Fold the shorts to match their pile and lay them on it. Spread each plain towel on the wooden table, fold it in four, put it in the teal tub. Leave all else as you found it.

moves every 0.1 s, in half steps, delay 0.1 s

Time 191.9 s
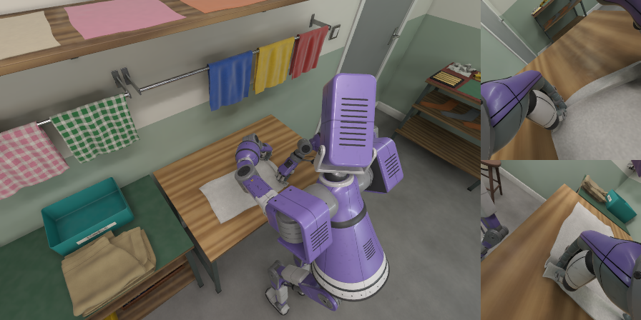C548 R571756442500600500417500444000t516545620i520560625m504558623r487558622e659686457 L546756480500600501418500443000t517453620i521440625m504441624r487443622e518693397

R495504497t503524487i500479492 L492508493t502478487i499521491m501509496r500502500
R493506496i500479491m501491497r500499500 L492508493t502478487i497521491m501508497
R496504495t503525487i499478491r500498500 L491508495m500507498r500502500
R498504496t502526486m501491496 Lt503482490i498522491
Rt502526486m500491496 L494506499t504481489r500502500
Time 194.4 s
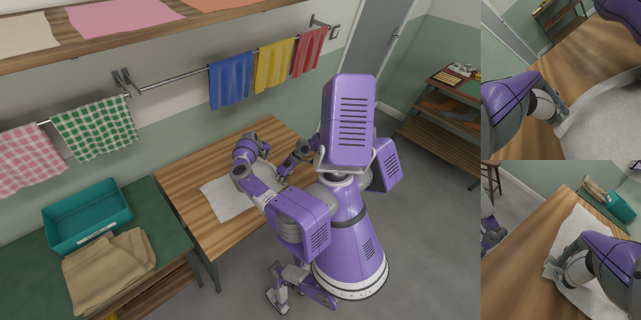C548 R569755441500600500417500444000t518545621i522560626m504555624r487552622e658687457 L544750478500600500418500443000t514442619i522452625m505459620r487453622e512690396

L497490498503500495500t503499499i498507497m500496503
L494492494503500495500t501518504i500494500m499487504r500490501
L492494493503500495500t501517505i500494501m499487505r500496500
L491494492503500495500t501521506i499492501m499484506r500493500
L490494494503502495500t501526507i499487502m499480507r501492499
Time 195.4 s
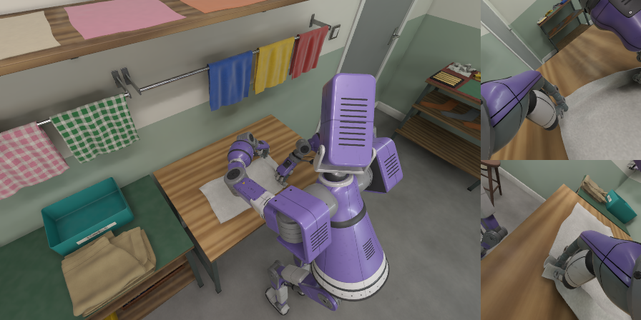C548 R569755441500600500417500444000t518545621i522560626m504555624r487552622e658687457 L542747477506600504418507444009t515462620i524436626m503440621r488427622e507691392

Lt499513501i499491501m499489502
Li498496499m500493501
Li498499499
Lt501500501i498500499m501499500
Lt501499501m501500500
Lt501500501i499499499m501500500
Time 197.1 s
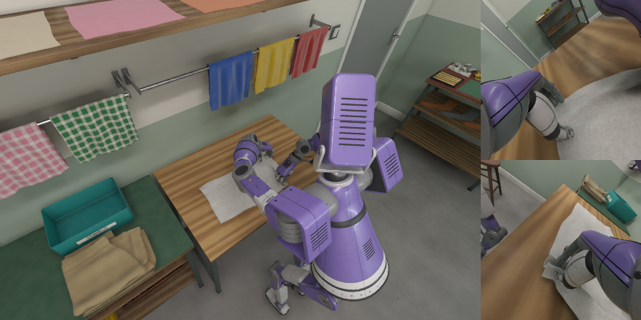C548 R569755441500600500417500444000t518545621i522560626m504555624r487552622e658687457 L547753480505600503418506444050t515486625i521421626m504421625r488420622e515691396

L500506500
L502510501
L499510502e504494505
L499510502e501492505
L499508502
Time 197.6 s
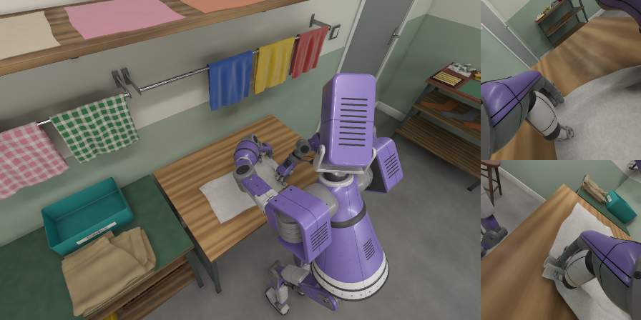C548 R569755441500600500417500444000t518546621i522560626m504555624r487552622e658687457 L547755480505600503418506444050t515486625i521421626m504421625r488420622e516691397

L500510500
R500500500 L500500500
Lt500499500
hold
hold
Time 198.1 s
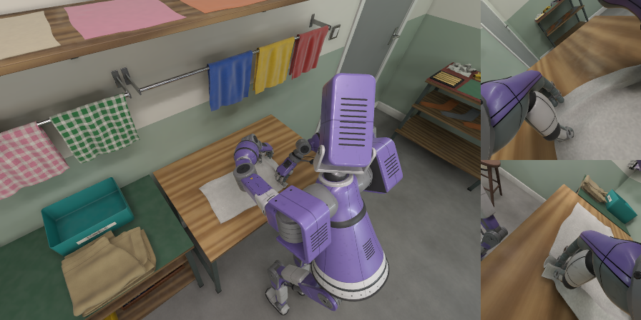C548 R569755441500600500417500444000t518546621i523560626m504555624r487552622e658687457 L547755480505600503418505444050t515486625i521421626m504421625r488420622e516690397

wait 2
L500502500t501499499
L500504500499500502500
L500506500498500503500t501498500
L500506500498500503500
hold
L500506500499500502500i501500499
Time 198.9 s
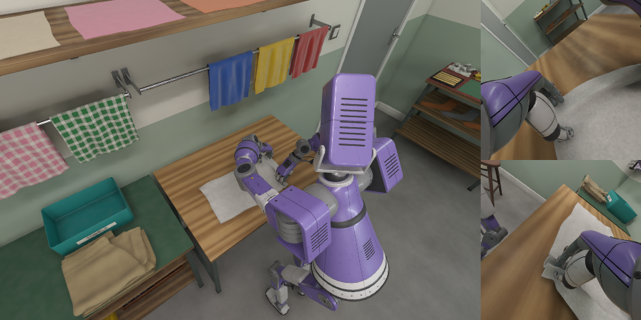C548 R569755441500600500417500444000t518546621i523560626m504555624r487552622e658687457 L547756480503600502417503444050t515486624i521421626m504421625r488420622e517690398

hold
L500508500t500499500
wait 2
Lr500502500
Lt500488499i499506500m500503500r500505500
Lt501478496i499512499m500506499
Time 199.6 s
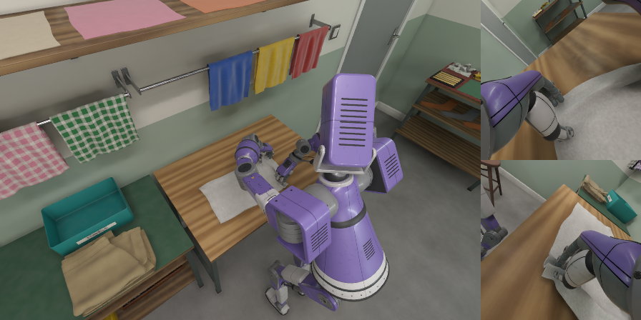C548 R569755441500600500417500444000t518546621i523560626m504555624r487552622e658687457 L547756480502600501417502444050t515486624i521421625m504421625r488421622e517690398

Lt502472494i499515498m500508499r500504500
Li500512498m500509499r500505500
L499506497t500494499i500506499r500507500
L498506496t499504503i500502501r500508500
L497506498t499508503i500499501m500501501
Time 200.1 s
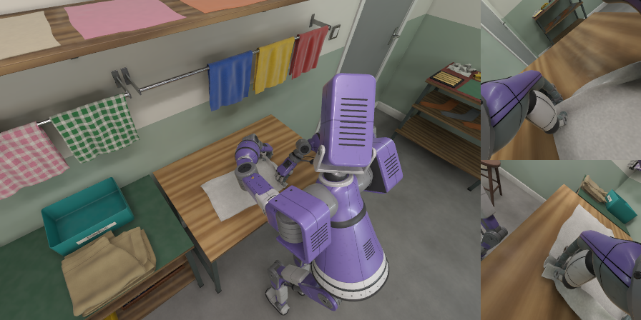C548 R569755441500600500417500444000t518546621i523560626m504555624r487552622e658687457 L547756480502600502417503444010t517459619i520436623m504431623r488429622e517690398

L498508499t499507503m500501501r500505499
Lt499506502m500501501
Li501498501r500502500
L497510498t500507501i501496501m500498501r500497500
Lt500512502i500493501m500495501r500492500
L497508498t499513502i500491501m500494501r500490500
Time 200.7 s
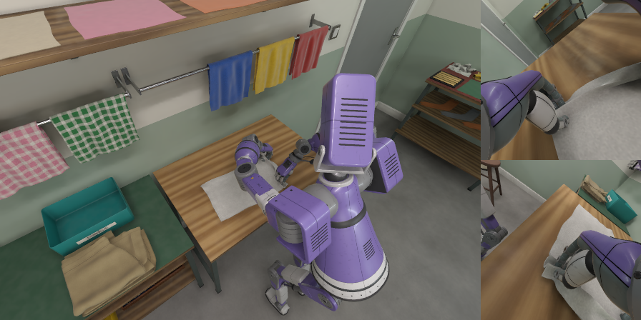C548 R569755441500600500417500444000t518546621i523560626m504555624r487552622e658687457 L547756480502600502417503444017t516466622i521436624m504433624r488436622e517690398

L497508498t500513502i500492501m500494501
Lt500512501i500493501m500495501
Lt500511501m500496501
Lt500510501
L498508499t500503501i500499500r500503500
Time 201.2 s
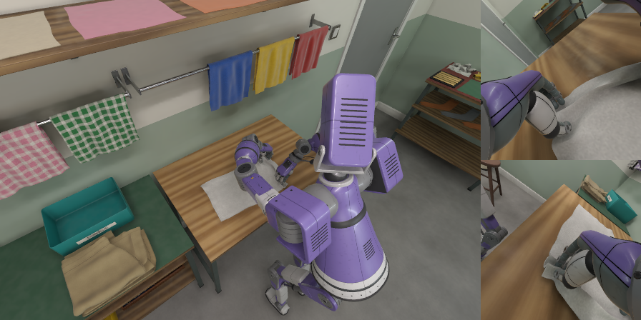C548 R569755441500600500417500444000t518546621i523560626m504555624r487552622e658687457 L547756480502600502417503444035t515477624i521427625m504427625r488426622e517690398

L497508498t501489499i500506499m500502500r500505500
Lt502476494i500513497m500506498
Lt503466488i500519495m500510497
Lt503472489i500516496m500510498r500503500
L499504497t501488496i500510498r500504500
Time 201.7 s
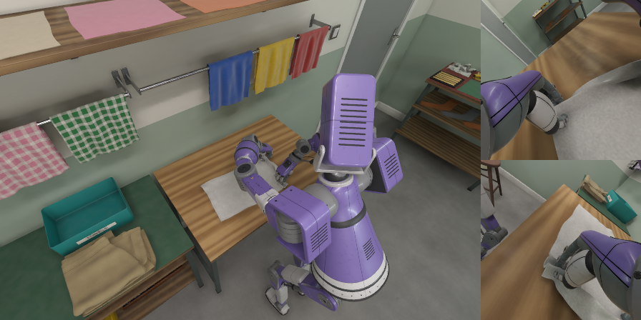C548 R569755441500600500417500444000t518546621i523560626m504555624r487552622e658687457 L547756480502600501417502444007t516457619i521438623m504433623r488431622e516690398

L499506497t500496499i499506499m500503501r500505500
L498508499t500499501i499505500r500505500
Lt499503502i500503500m500501501r500504500
Lt499504502i500502500m500500501r500503500
Lt500504502i500501500r500502500
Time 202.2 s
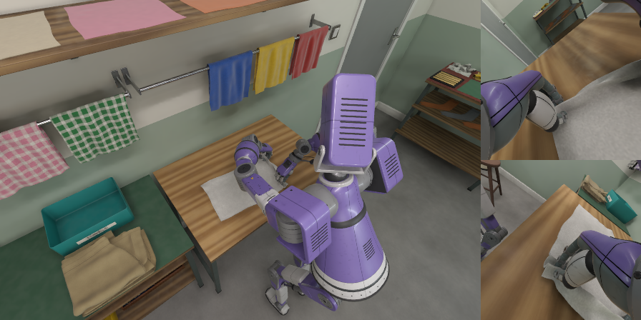C548 R569755441500600500417500444000t518546621i523560626m504555624r487552622e658687457 L547756480502600502417503444006t516459621i521438624m504437624r488438622e516690398

L497510498t500506502i500499501m500499501r500499500
Lt499510502i500496501m500497501r500495500
L497508498t499512502i500495501m500496501r500494500
Lt499512502i500494501m500496502
Lt500511502i500494501m500496502
Lt500504501i500497501m500497501r500502500
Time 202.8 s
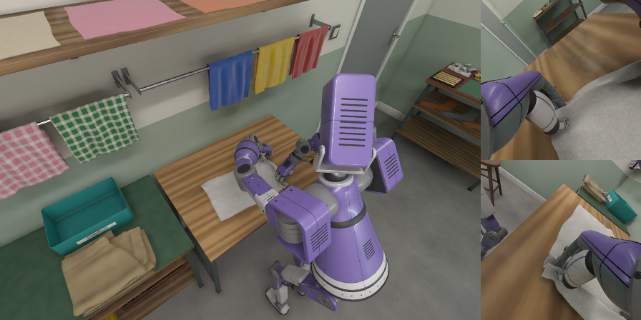C548 R569755441500600500417500444000t518546621i523560626m504555624r487552622e658687457 L547756480502600502417503444018t515469623i521435625m504435624r488433622e516690397

L498510496t501496500i500502500m500499500r500506500
L498508496t501488498i500507499m500502500
Lt502482494i500511497m500504499
Lt503477491i500514496m500507498
L497508498t502481492i499512496m500506498r500502500
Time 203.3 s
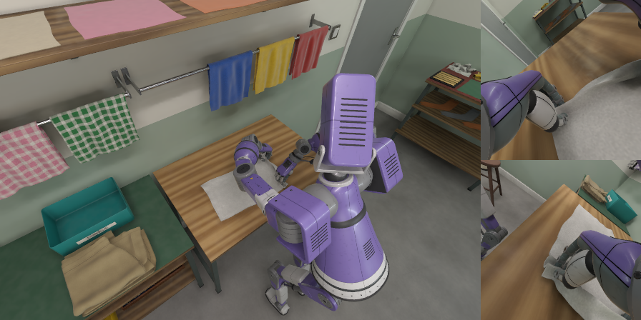C548 R569755441500600500417500444000t518546621i523560626m504555624r487552622e658687457 L547756479502600502417503444006t516459621i521440624m504437624r488439622e516690397

Lt503478489i499515494m500507498
L495508497t503476488i499516494m500507498
Lt504474486i499518493m500508498r500502500
L495508497t504473486i499519493
Lt504473485i499520492m501508497r500502500
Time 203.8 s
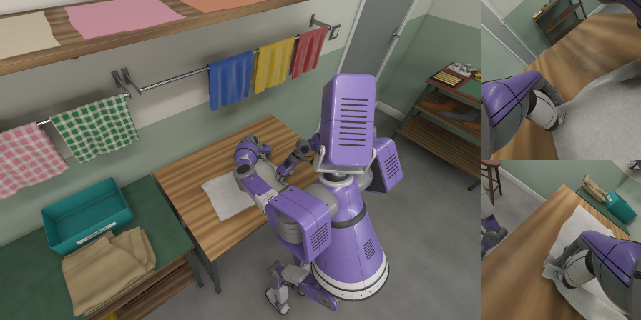C548 R569755441500600500417500444000t518546621i523560626m504555624r487552622e658687457 L546756479502600502417503444003t515457621i520439624m504440624r488441622e516691397

L494510499i500521492m501509497
L494510499t505472485r500502500
L495510497
Li499522491
Lm500509496r500501500
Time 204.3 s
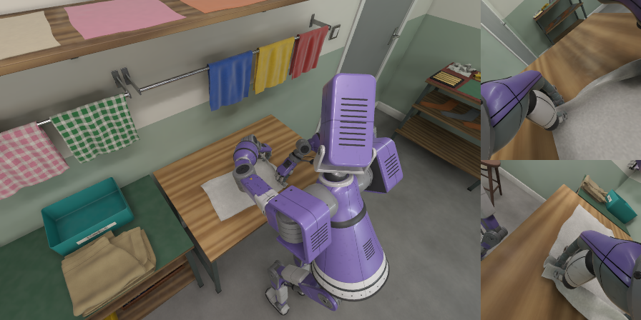C548 R569755441500600500417500444000t518546621i523560626m504555624r487552622e658687457 L546756479503600502417503444002t516457621i521439625m505441624r488444622e515691397

L495508497
R499502502
hold
hold
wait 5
R495494497 L493502496
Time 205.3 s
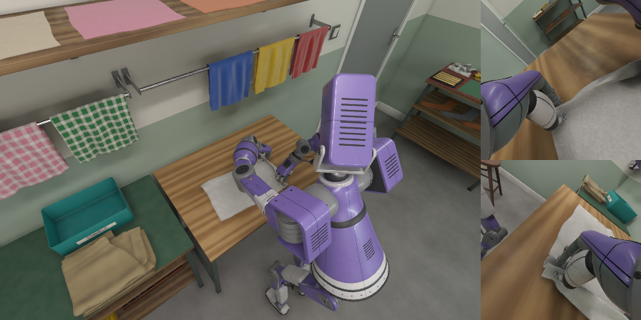C548 R569755441500600500417500444000t518546621i523560626m504555624r487552622e658687457 L546756479502600502417503444002t514457621i516439625m504441624r488444622e515691397

R490486494 L488494493
R484476491 L483482490t506471484
R479468488501500498500 L479470488497500501500
R476464486 L478462487m500510496
R472462484501502498500 L476460486
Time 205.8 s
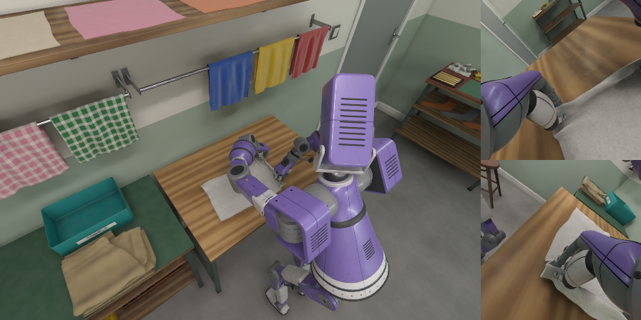C548 R565749439501600501417501444000t518546621i523560626m504554624r487552622e656686459 L542751476502600500417502444002t514457622i516439625m504441624r488444622e510689394

R471460483 L472460484
R470460480501500498500 L472460481
R470460480501500498500 L472458481500502500500r500501500
R470458480 L471458483i504523491
R470458480501500498500 L469458482e469474482
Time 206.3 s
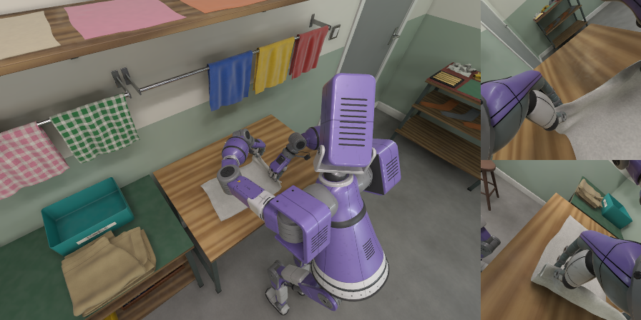C548 R557738434502600502417503445000t518546621i523560626m504554624r487552622e648686462 L534740472501600501417502444002t514457622i517439625m503441624r488445622e500684389

R469458482 L470458480501500498500
R468460479501502498500 L470458480t504472484i491517493m501511496r500501500
R468462479 L469460482499502497500i490515493
R465462480501500498500 L469462482499502497500i493518492
R466464478e450484510 L467462481i499521491r500501500
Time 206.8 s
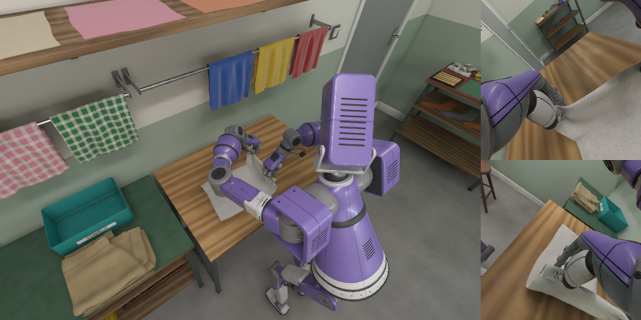C548 R548727429503600503416504445000t518546621i523560626m504554624r487552622e637685465 L526729466503600501417503445000t511453620i520443625m503441625r488446622e492679383

R466466478501502498500 L465464480501500498500t508473485
R466470478501502498500 L465468480
R466474475 L463472481501502498500t511472485m503514494r500501500
R462474473501500498500i497475489 L461474480
R460478472 L460478477
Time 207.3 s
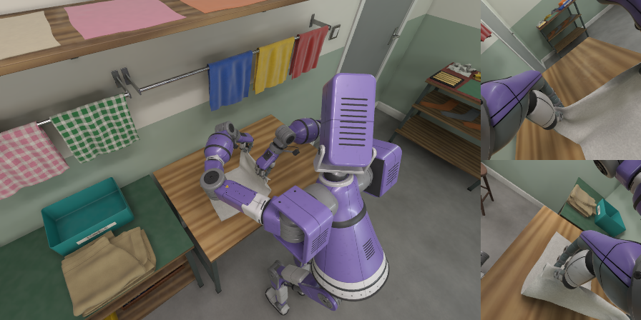C548 R539718423505600504416506446000t518546621i523560626m503554624r487552622e623682467 L517719461504600502416505446000t508454620i516443625m503439626r488446622e486675377

R460484472501502498500 L460482477501500498500m501515493e482488476
R459488471t503528484 L457486475i503521490r500502499e481490473
R456490472502500497500 L456490477501502498500e485496475
R456494472502500497500i498474489 L457496478502502497500i501522490e487500474
R458500473501502498500r500499499 L458502476t508471484
